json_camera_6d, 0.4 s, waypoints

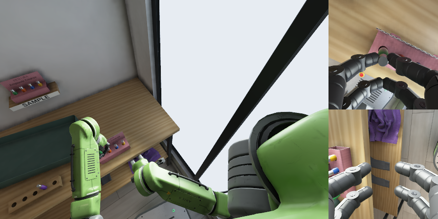R -108 270 672, -26 26 93, 51 86 -9, 30, tips 19 -23 146, 18 23 147, -18 23 146, -18 -23 147. L -315 207 724, -15 54 83, 53 -67 52, 7, tips 18 11 146, 18 -12 146, -18 -6 144, -18 5 144. Base. Camera 811, 0 -61 -79
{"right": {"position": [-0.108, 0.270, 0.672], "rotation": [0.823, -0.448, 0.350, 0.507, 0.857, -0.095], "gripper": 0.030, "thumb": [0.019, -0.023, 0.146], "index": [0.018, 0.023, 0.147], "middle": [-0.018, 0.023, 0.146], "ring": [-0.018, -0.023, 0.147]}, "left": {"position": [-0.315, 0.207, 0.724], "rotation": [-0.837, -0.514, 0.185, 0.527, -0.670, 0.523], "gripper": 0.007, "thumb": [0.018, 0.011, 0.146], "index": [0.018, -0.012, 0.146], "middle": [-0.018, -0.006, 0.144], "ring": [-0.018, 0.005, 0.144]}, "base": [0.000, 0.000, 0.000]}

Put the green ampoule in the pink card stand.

{"right": {"position": [-0.108, 0.270, 0.671], "rotation": [0.823, -0.450, 0.348, 0.508, 0.856, -0.094], "gripper": 0.030, "thumb": [0.019, -0.023, 0.147], "index": [0.018, 0.023, 0.147], "middle": [-0.018, 0.023, 0.146], "ring": [-0.018, -0.023, 0.146]}, "left": {"position": [-0.316, 0.228, 0.751], "rotation": [-0.846, -0.503, 0.177, 0.514, -0.680, 0.523], "gripper": 0.000, "thumb": [0.018, -0.005, 0.139], "index": [0.018, 0.010, 0.136], "middle": [-0.018, 0.009, 0.136], "ring": [-0.018, -0.010, 0.136]}, "base": [0.000, 0.000, 0.000]}
